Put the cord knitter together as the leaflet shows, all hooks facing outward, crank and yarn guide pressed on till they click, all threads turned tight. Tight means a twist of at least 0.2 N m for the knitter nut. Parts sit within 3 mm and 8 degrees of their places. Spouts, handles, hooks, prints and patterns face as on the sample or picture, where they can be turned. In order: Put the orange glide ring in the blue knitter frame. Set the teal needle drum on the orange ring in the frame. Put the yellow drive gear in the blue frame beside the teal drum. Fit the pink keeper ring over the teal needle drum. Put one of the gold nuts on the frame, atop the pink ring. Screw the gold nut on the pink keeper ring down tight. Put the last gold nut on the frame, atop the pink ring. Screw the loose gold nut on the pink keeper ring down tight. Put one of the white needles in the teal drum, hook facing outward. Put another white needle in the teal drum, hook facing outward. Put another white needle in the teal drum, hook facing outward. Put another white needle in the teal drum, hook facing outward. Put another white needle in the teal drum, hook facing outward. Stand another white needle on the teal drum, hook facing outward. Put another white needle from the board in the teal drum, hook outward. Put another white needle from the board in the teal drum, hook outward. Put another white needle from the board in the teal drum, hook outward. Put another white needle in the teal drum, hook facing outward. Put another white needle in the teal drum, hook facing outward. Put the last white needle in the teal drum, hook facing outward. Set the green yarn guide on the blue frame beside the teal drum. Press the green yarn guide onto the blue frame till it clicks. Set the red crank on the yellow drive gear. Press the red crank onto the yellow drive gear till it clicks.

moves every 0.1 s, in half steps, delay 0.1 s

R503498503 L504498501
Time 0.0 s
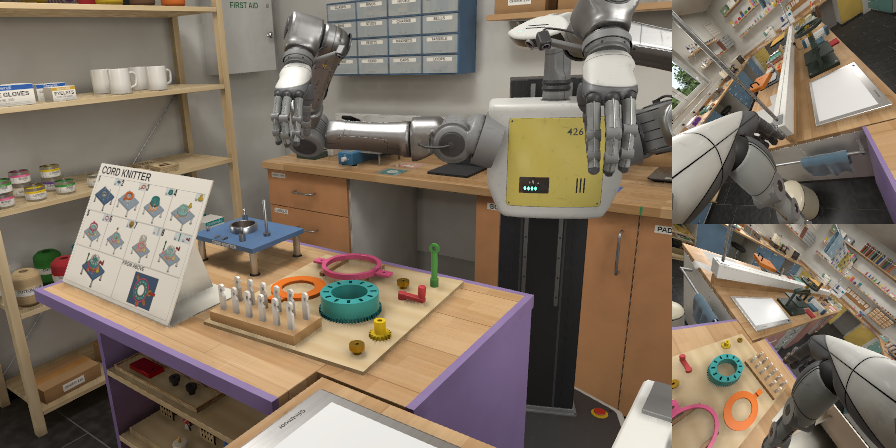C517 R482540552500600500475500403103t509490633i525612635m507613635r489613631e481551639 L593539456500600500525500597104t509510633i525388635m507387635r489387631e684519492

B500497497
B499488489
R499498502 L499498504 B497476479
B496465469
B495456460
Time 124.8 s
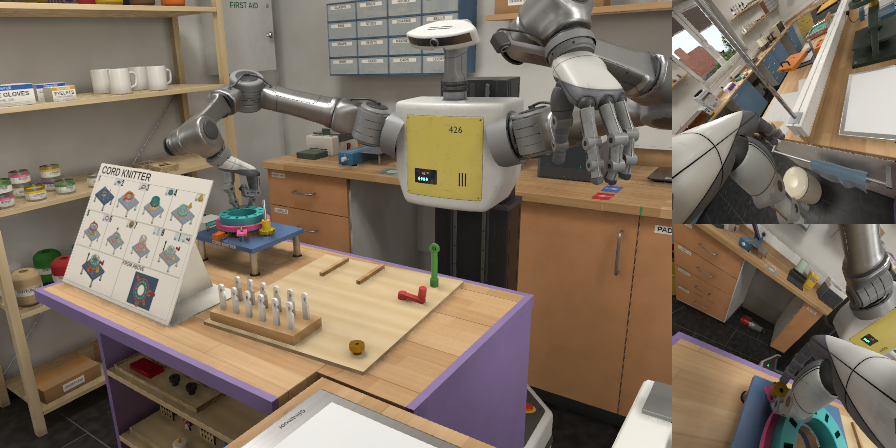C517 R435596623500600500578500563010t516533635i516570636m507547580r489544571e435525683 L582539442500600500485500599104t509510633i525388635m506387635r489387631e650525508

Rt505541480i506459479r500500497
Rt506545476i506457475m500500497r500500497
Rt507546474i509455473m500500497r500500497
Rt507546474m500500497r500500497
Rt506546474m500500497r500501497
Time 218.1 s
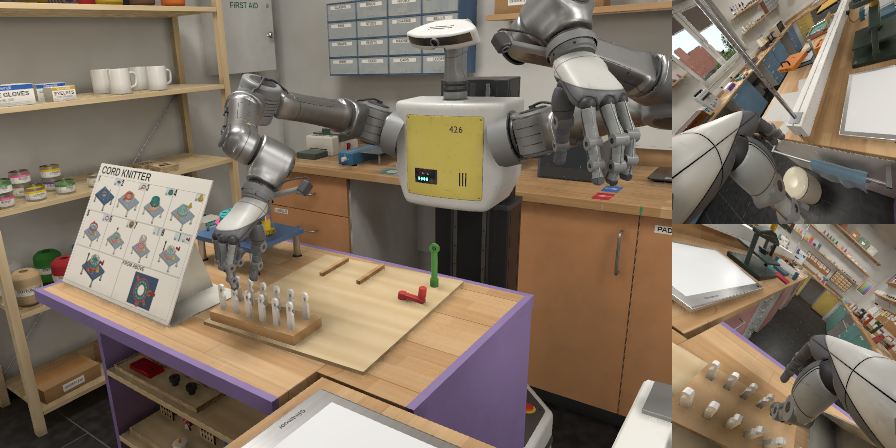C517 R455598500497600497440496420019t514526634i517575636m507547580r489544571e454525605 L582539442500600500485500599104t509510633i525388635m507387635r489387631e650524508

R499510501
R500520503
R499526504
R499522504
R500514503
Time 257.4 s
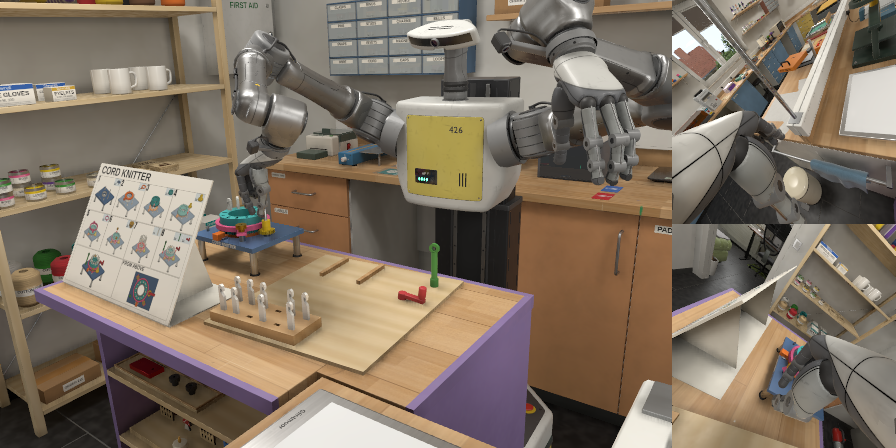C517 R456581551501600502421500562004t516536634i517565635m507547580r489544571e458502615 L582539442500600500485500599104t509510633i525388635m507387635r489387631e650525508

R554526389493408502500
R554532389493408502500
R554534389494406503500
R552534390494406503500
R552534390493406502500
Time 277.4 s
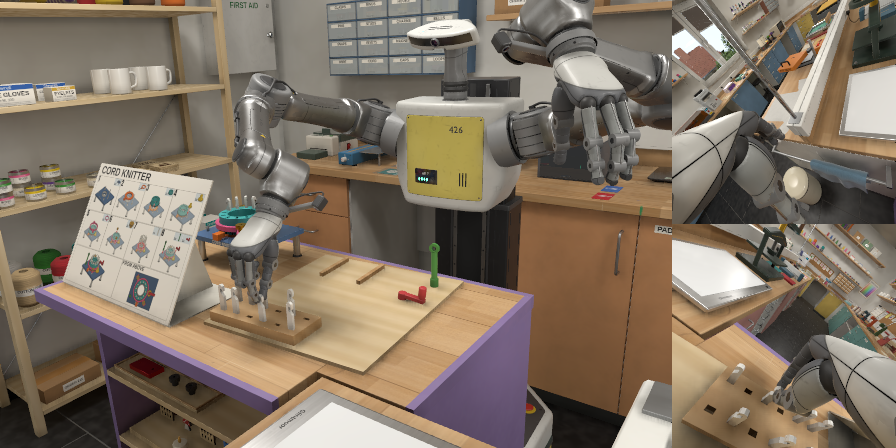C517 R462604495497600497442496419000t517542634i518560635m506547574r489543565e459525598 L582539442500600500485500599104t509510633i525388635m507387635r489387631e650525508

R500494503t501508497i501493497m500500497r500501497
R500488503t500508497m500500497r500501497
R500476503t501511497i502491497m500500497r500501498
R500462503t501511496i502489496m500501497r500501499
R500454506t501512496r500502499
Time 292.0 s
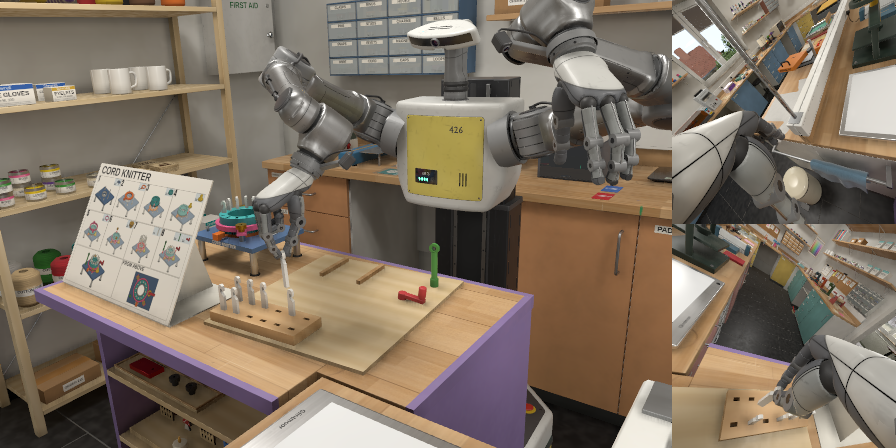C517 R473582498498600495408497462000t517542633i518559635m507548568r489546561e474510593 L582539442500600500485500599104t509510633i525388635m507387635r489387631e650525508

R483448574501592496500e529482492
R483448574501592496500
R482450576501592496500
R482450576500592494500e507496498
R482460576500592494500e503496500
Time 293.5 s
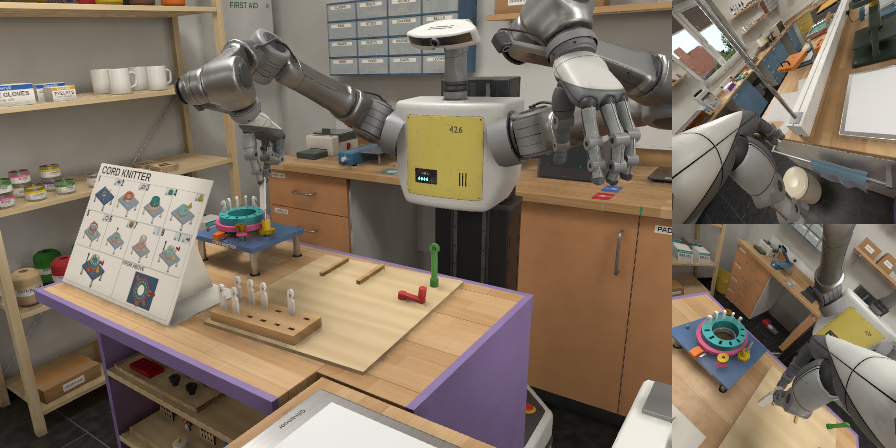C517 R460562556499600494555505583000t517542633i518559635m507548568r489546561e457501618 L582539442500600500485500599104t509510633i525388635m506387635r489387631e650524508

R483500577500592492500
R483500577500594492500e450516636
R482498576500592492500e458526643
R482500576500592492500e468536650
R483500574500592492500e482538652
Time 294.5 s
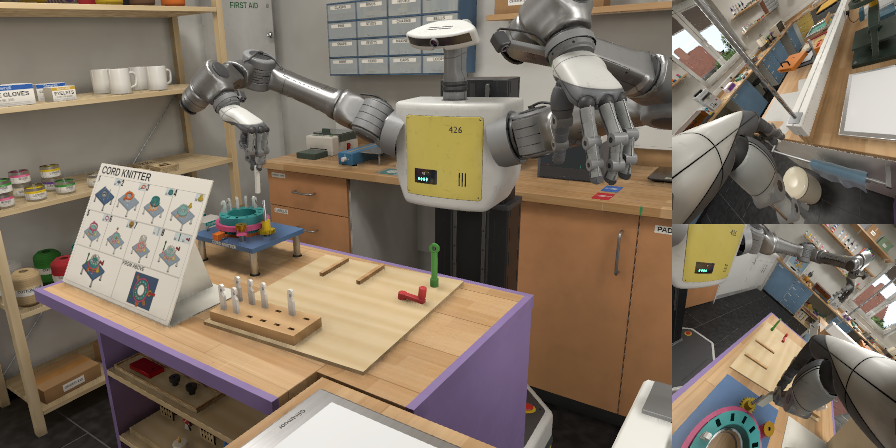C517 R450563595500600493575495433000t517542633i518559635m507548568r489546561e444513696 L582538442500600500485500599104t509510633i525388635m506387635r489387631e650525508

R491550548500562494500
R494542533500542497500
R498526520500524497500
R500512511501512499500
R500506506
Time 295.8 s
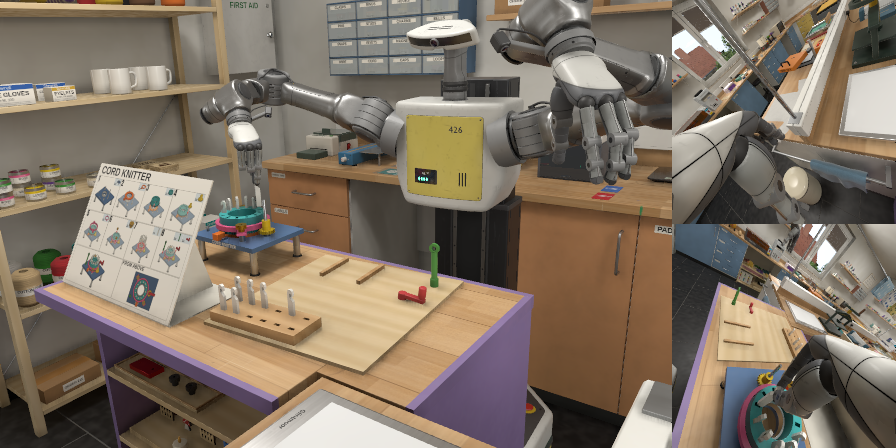C517 R447575607502600493530493405000t517542633i518559635m507548568r489546561e451525717 L582538442500600500485500599104t509510633i525388635m506387635r489387631e650525508

hold
R504498501
hold
hold
R502500504499496501500
R500500506497494500500
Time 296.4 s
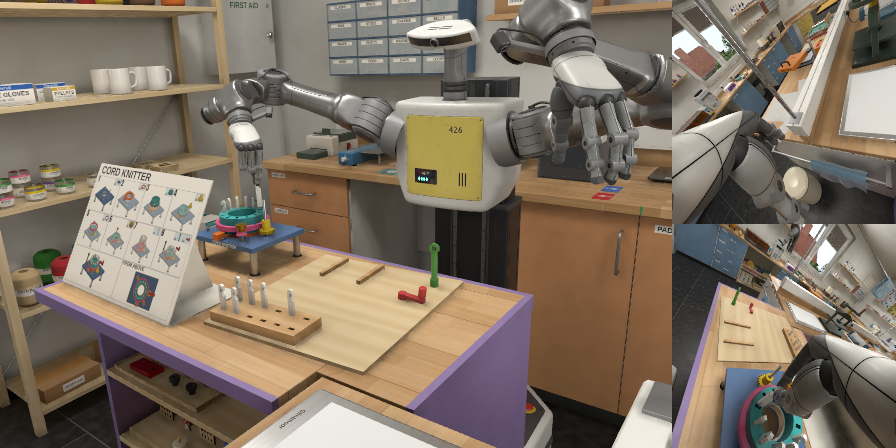C517 R448575606502600493530493405000t517542633i518559635m507548568r489546561e451525717 L582538442500600500485500599104t509510633i525388635m507387635r489387631e650525508

R502506504497496500500
R503512503500498500500
R503514503
R501510501
R501504501
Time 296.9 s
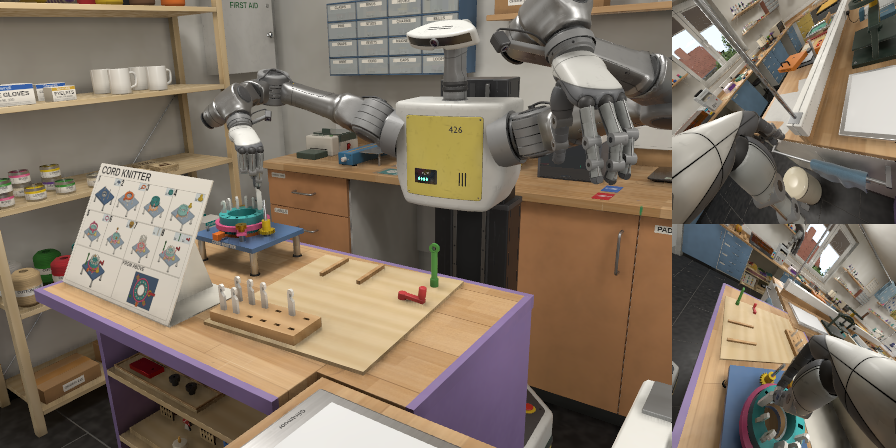C517 R448577607502600492534492406000t517542633i518559635m507548568r489546561e451526717 L582538442500600500485500599104t509510633i525388635m506387635r489387631e650525508

hold
hold
R501504501
R501510501
R501520501
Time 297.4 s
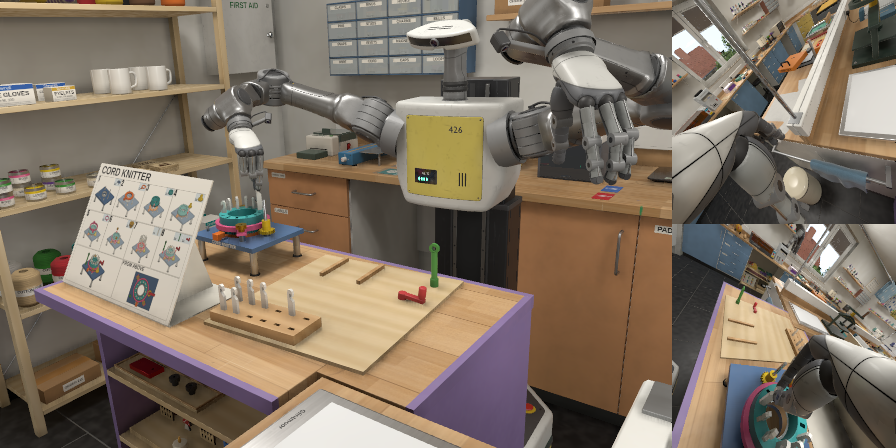C517 R448579607502600492534492406000t517542633i518559635m507548568r489546561e451526717 L582538442500600500485500599104t509510633i525388635m506387635r489387631e650525508

R501526501
R501528501
R501526501499502501500
R503520500499504501500
R503510500500504500500
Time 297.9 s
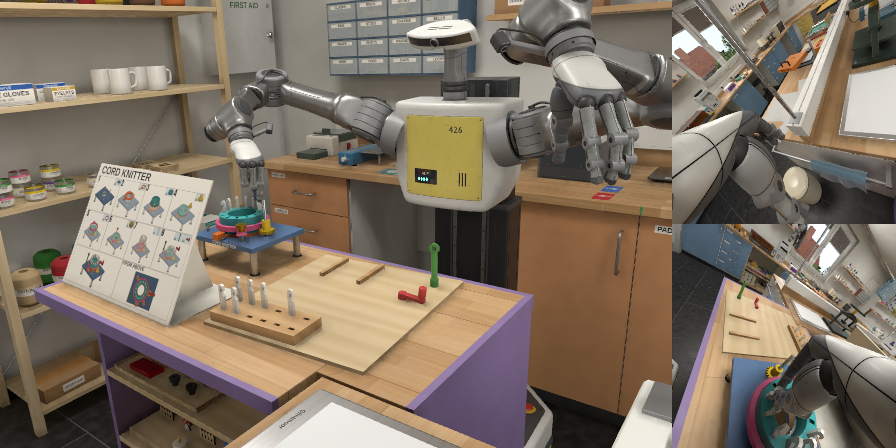C517 R447586607501600492533492406000t517542633i518559635m507548568r489546561e450526717 L582538442500600500485500599104t509510633i525388635m507387635r489387631e650525508

R504502501500504500500
hold
Rt503510497r500501500
hold
Rt503507498i501492498
Rt501502499i500497499
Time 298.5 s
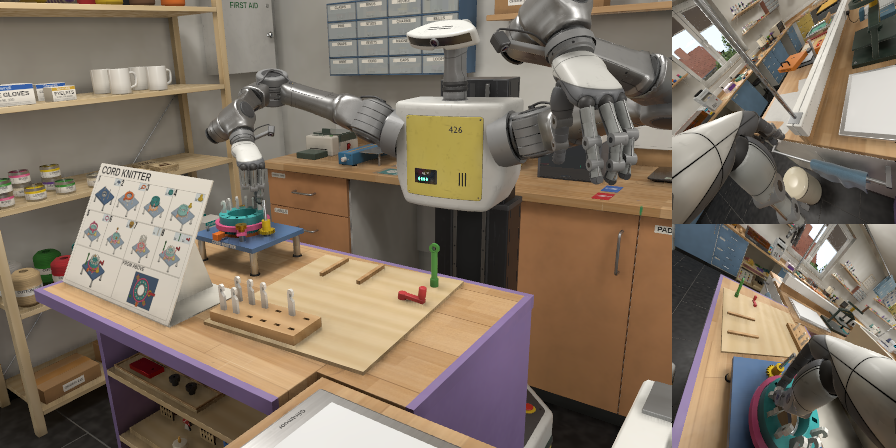C517 R448587606501600492531492405000t517542633i518559635m507548568r489547560e450526717 L582538442500600500485500599104t509510633i525388635m506387635r489387631e650525508

Rt500499500i500500499r500499500
Ri500501500
Ri500501500
Rt500499500i500501500
R501498501
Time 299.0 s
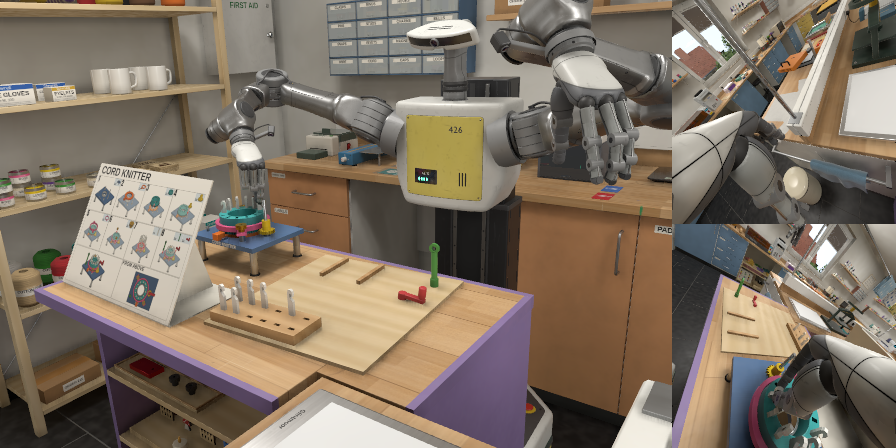C517 R448587606501600492531492405000t517541633i518561635m507548568r489546561e450526717 L582538442500600500485500599104t509510633i525388635m507387635r489387631e650525508

R501490501
R501482501
R501468501500498500500
R503456497500494500500
R504458490499482501500
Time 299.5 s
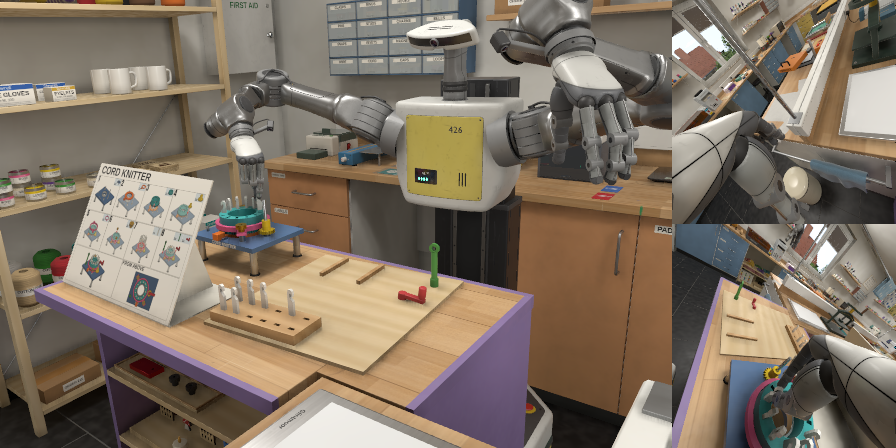C517 R448582606501600492532492405000t517540633i518562635m507548568r489546561e451526717 L582538442500600500485500599104t509510633i525388635m506387635r489387631e650525508

R506470481500466503500
R509486467502446504500
R511496456500428506500
R512500449499416507500
R513498447499410507500
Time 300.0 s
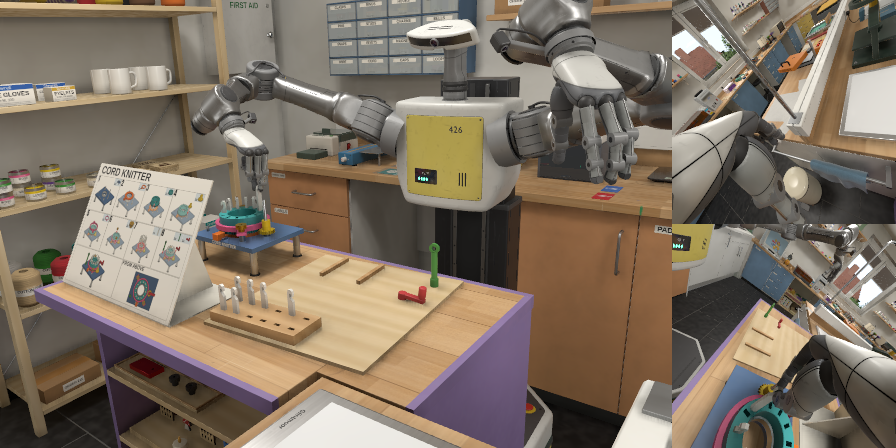C517 R449577598501600493571494430000t517540633i518562635m507548568r489546561e445519703 L582538442501600500485500599104t509510633i525388635m507387635r489387631e649525508

R512498446500408508500
R512498446500408508500
R512498446500408508500t500499500i500501500m500500502r500499503
R512498446500408508500t499498501i499502501m500500505r500499506
R509500446500406508500t500497501i499503501m500499504r500498507e511494355
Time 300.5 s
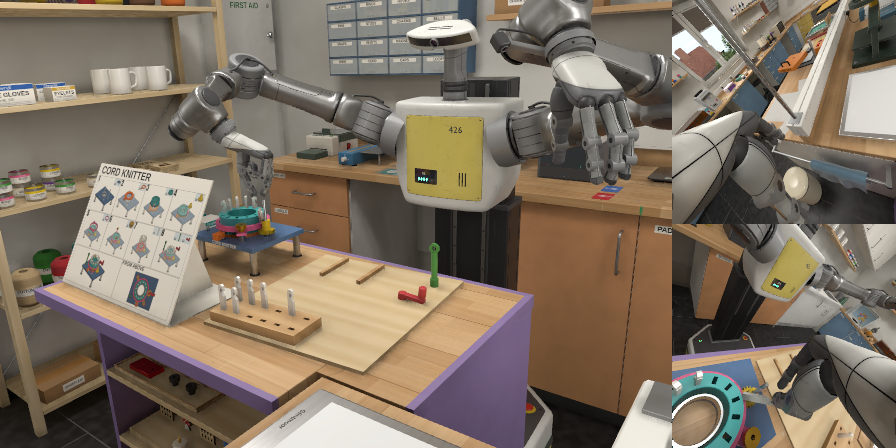C517 R452577583501600493600500509000t517539633i518562635m507548569r489545562e437514667 L582539442501600500485500599104t509510633i525388635m506387635r489387631e650525508

R509500446500406508500m500499507r500499506e524488359
R508498444500406508500m500500505r500499504e536488367
R506498446500406508500m499501504r500500503e542490378
R505498447502408510500m499500502
R505496447500408511500m500500502
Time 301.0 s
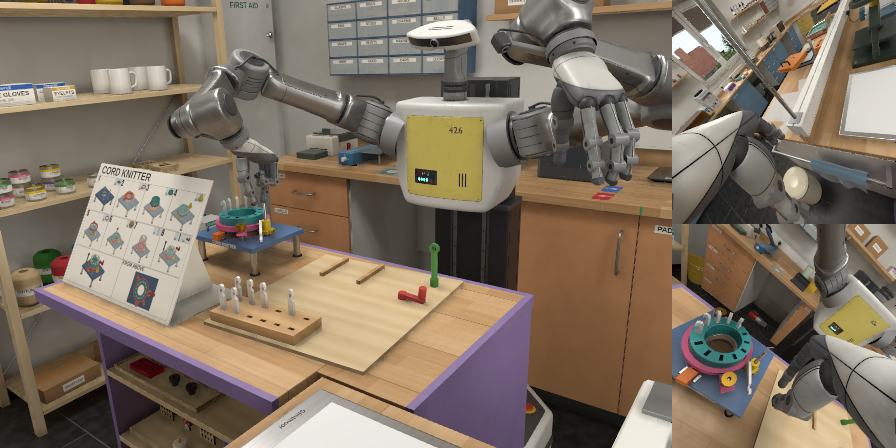C517 R454577568502600494556504583003t516537634i517565636m507548577r489543571e444511633 L582539442500600500485500599104t509510633i525388635m507387635r489387631e650525508

R505498447499408510500m500500502e552486417
R502498448500406508500m500500502e558474428
R501496446500406508500e561464440
R501496446499406510500e552468455
R499500448498406509500e538476470
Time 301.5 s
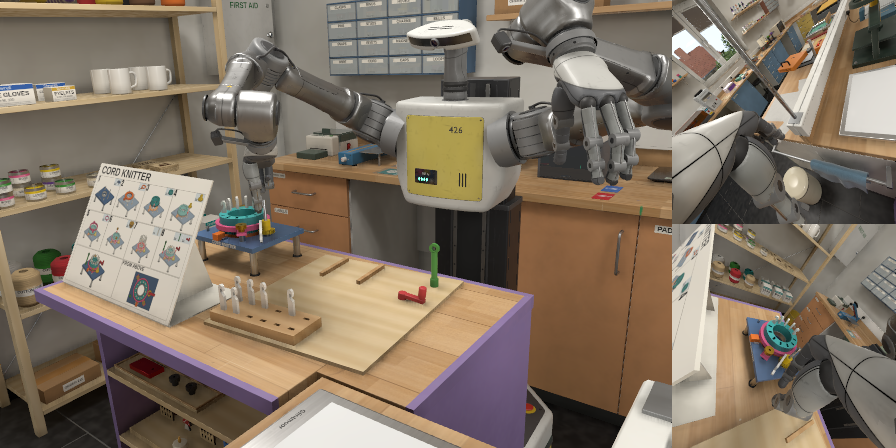C517 R456577552501600496473504596003t516537634i517565636m507547580r489544571e458506612 L582539442500600500485500599104t509510633i525388635m507387635r489387631e650525508

R496506448499406507500e528484482
R495514446499406507500e518490489
R495522446498406509500e503500497
R498528446499406507500e489510503
R495532446497404506500e481514509
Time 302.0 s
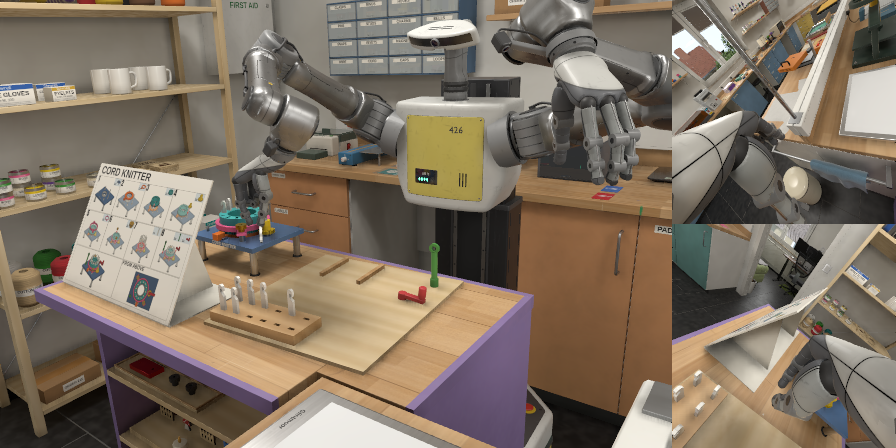C517 R456582537499600497409500541003t516537634i517565636m507547580r489544571e464502608 L582539442500600500485500599104t509510633i525388635m507387635r489387631e650525508

R495534446497404506500
R495532446497406506500
R495532446499406504500
R494534448497408503500
R493532455497418503500
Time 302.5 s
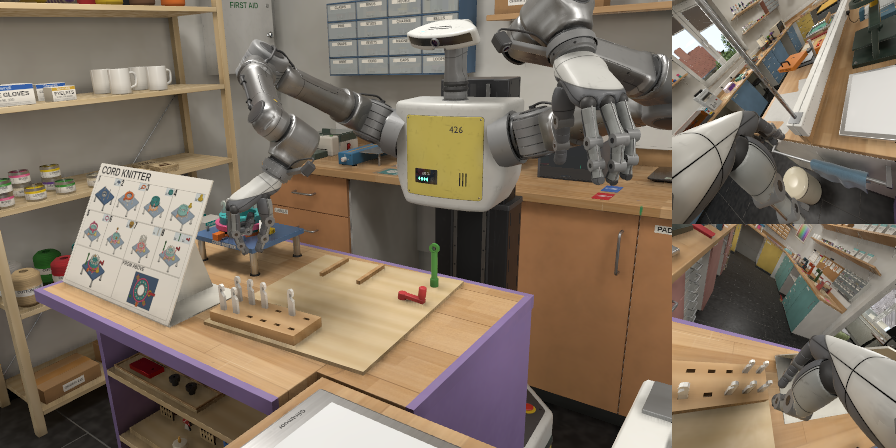C517 R456592522498600499410497456003t516537634i517565636m507547580r489544571e458507612 L582539442500600500485500599104t509510633i525388635m506387635r489387631e650525508

R493526463497432503500
R493516475496454502500
R495508487494474500500
R496502496496488499500
R497498500499494499500
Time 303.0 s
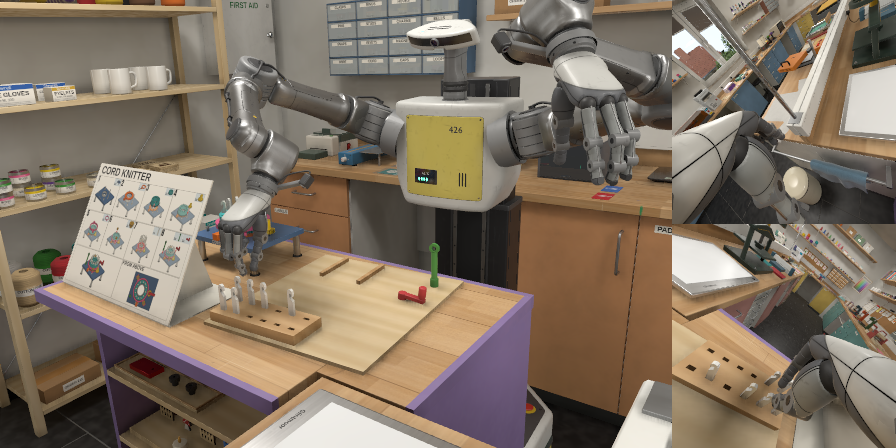C517 R455598514497600497439496421003t516537634i517565636m507547580r489544571e451515615 L582539442500600500485500599104t509510633i525388635m506387635r489387631e650525508

hold
hold
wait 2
R499500504
hold
R499498504
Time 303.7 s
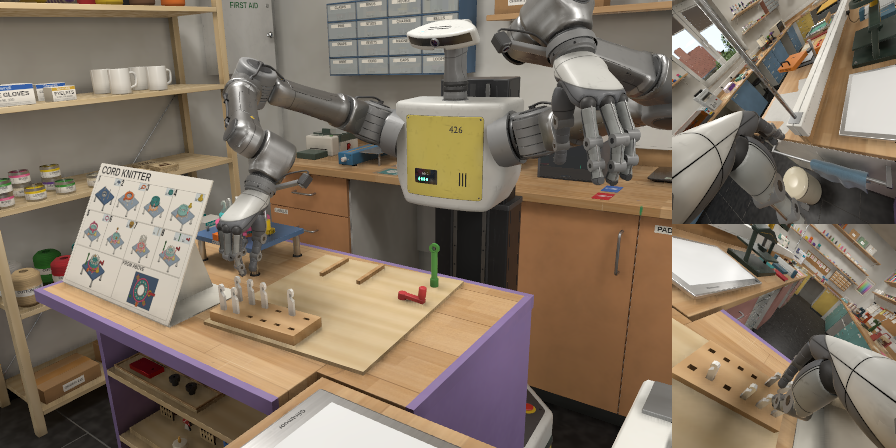C517 R454598514497600497441496420003t516537634i517565636m507547580r489544571e450516615 L582539442500600500485500599104t509510633i525388635m507387635r489387631e650525508

hold
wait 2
R500504503
R500512503497498500500
R500522503e502510489
R500526503500500500500
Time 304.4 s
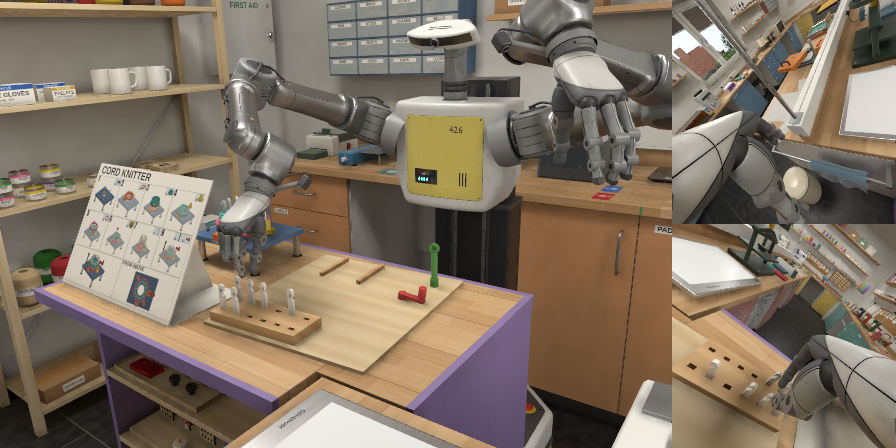C517 R454599514497600496441495419003t516537634i517565636m507547580r489544571e450517615 L582539442500600500485500599104t509510633i525388635m506387635r489387631e650525508

R501520501
R500516503
hold
hold
hold
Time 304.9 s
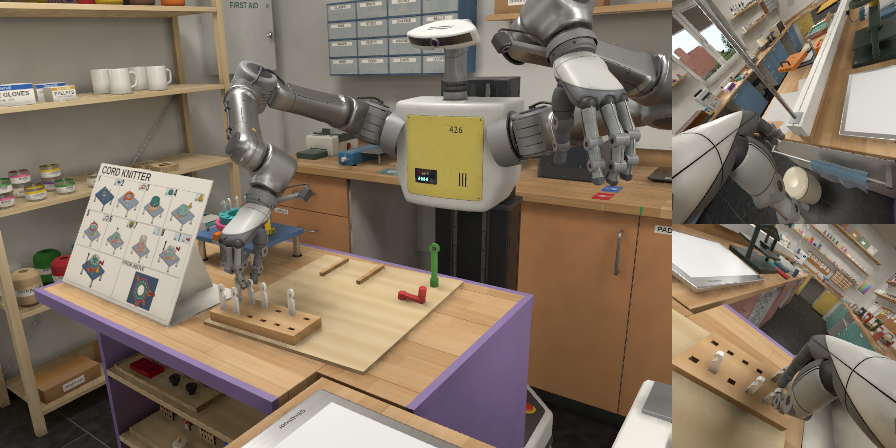C517 R454605514497600496441496419003t516537634i517565636m507547580r489544571e450518614 L582539442500600500485500599104t509510633i525388635m507387635r489387631e650525508

Rt500502500i500498500
Rt500503500i500497500
Rt500505499i500495499m500500499
Rt500501500i500498500m500499500
Rt500501500i500499500
Rt500505498i501495498m500500499r500500499
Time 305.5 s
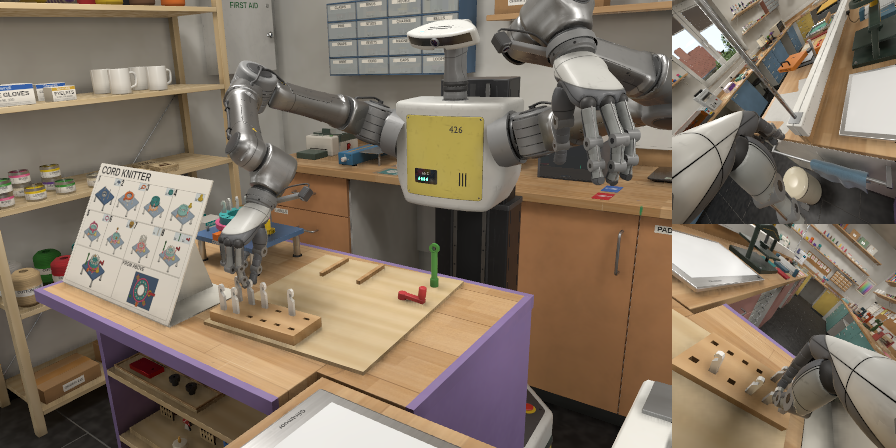C517 R454604514497600496441495419000t517540634i517561635m507547580r489544571e450518614 L582539442500600500485500599104t509510633i525388635m507387635r489387631e650525508

Rt501511497i502489496m500500497r500500497
Rt501512496i502488496m500500496
Rt501511496r500500497
Rt501511496m500500497r500500497
Rt501511497m500500497r500500497
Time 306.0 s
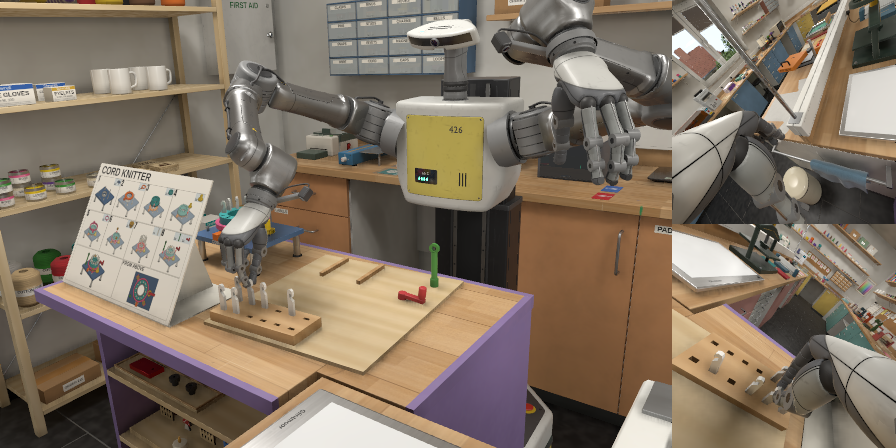C517 R454604514497600496441495419000t517542634i518559635m507547576r489544568e450518614 L582539442500600500485500599104t509510633i525388635m506387635r489387631e650525508

Rt501511497m500500497r500500497
Rt501511497m500500497r500501497
Rt501509497i502491497m500500497r500501497
R500492503t500507497i501492497m500500497r500501497
R500484503t500506498i501494498m500500497r500501498
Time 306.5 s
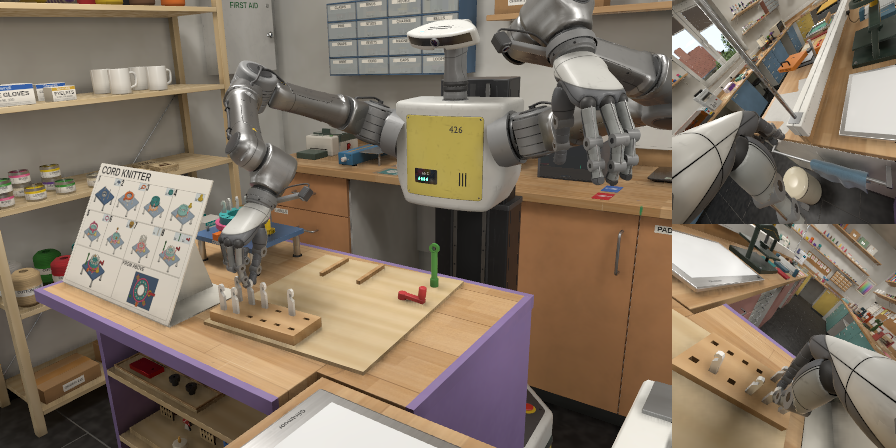C517 R454604514497600496441495419000t517542634i518559635m507547572r489545563e450518614 L582539442500600500485500599104t509510633i525388635m507387635r489387631e650525508

R499470504t500505498m500501498r500502499
R499458504t500508497i501492497
R500452503t501509497i501491497m500501499
R500450503t501511496i502490496
R500448503t501511496
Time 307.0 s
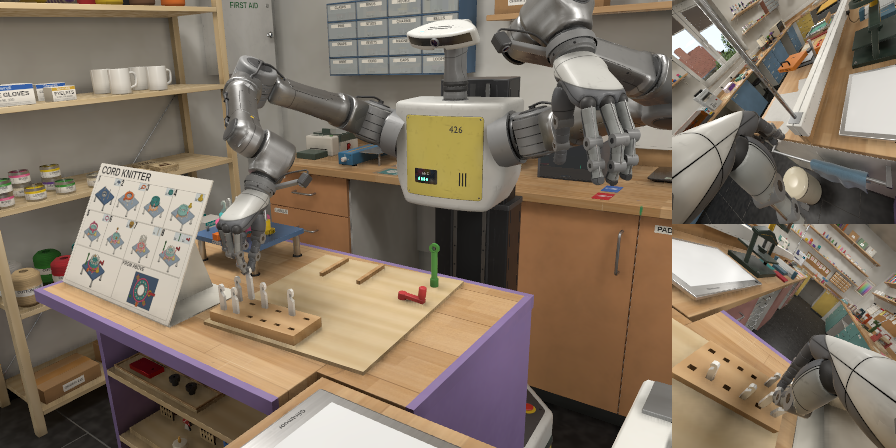C517 R454596514497600496441495419000t517541634i518559635m507548569r489547561e450515616 L582539442500600500485500599104t509510633i525388635m507387635r489387631e650525508

R502450504t501512496i502489496
R499450513500506500500t501511496
R500448524500514500500t501511497r500500499
R500450547501530499500
R499450569501546499500
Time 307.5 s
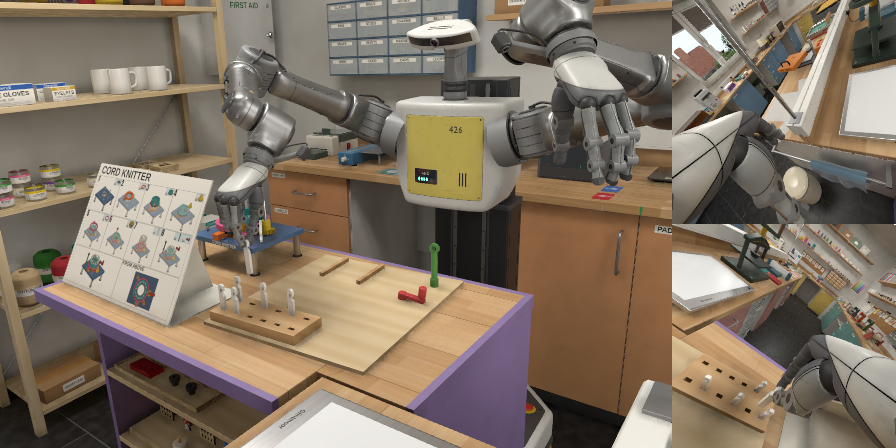C517 R454583516497600496437495422000t517542634i518559635m507548568r489547561e451508620 L582539442500600500485500599104t509510633i525388635m507387635r489387631e650525508

R493456597501564499500e520446529
R488466617504580498500t501509497i501491497e522448529
R481480624504588498500t501508497i501492497e518460522
R475492624506590500500t501507498i501493498
R467498624507592501500t501506498i501494498
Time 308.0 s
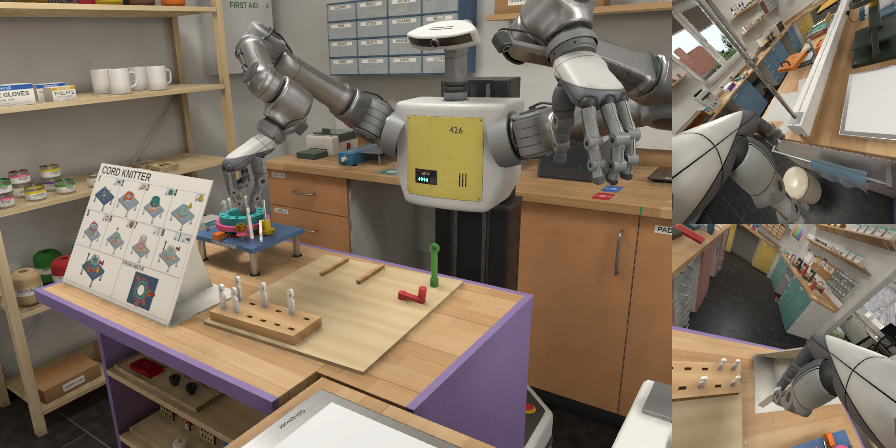C517 R452573541498600498404497473000t517542634i518559635m507548568r489547560e455495629 L582538442500600500485500599104t509510633i525388635m506387635r489387631e650525508

R461500622507592501500r500500501
R455500622506592503500t501505498i501494498m500500501
R450500619506592503500i501495498r500499502e486508527
R444500617506590503500e481512532
R441500611506588503500t501509498i501492497e476518535
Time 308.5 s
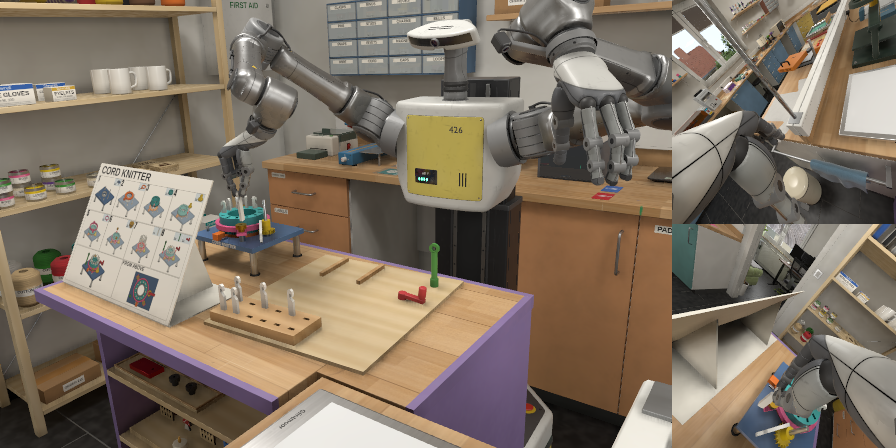C517 R441573573497600503416496554000t517541634i518559635m507548569r489546561e453493638 L582539442500600500485500599104t509510633i525388635m507387635r489387631e650525508

R444504596504576504500t501511497i501489496r500500499e476522532
R451508577504562504500t501511496m500500499e478522524
R465508552506542503500t501511496r499501499e486518512
R479506532504526501500t501510497
R491504516501512501500t501510497
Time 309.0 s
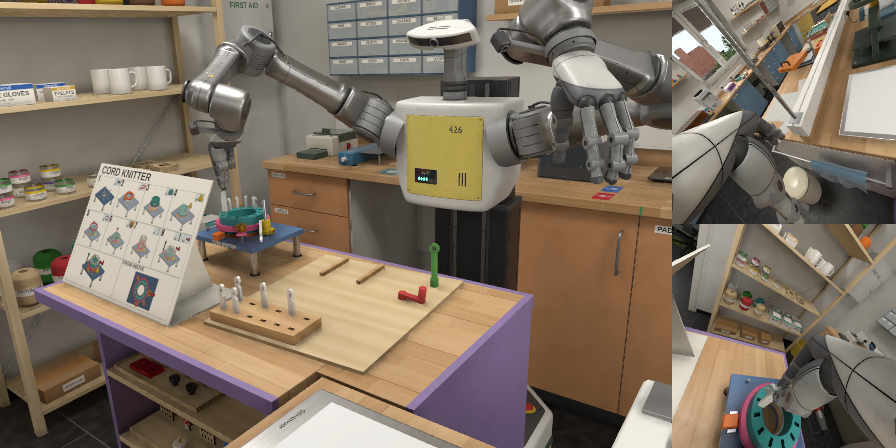C517 R428574596498600507463493593000t517542634i518559635m507548568r489546561e447497648 L582538442500600500485500599104t509510633i525388635m507387635r489387631e650525508

R498502509501506501500t501510497
Rt501510497i501490497
Rt501509497i501491497
Rt501508497i501492497
Rt501506498i501494498
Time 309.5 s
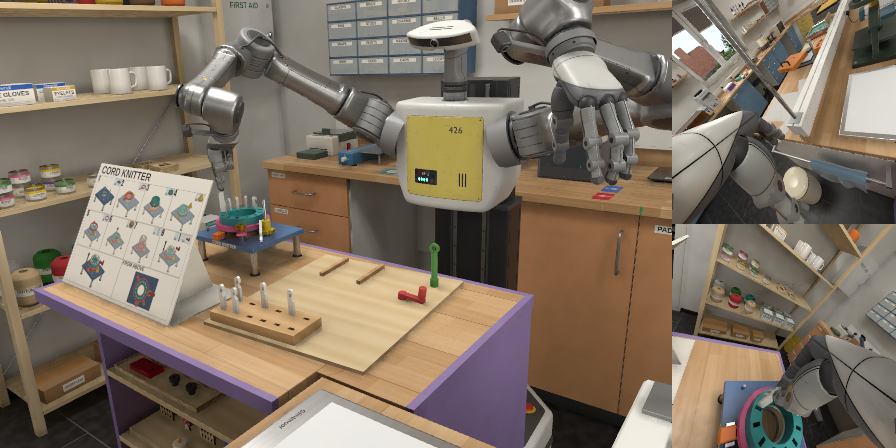C517 R427575598498600508470491595000t517542634i517559635m507548568r488547561e446498649 L582538442500600500485500599104t509510633i525388635m507387635r489387631e650525508

Rt501504499i501495499m500500501
Rt501505498i501495498m500500502r501499501
Ri501494498
Rt501504499i501496499r500499502
Rt501506498i501494498m500499502
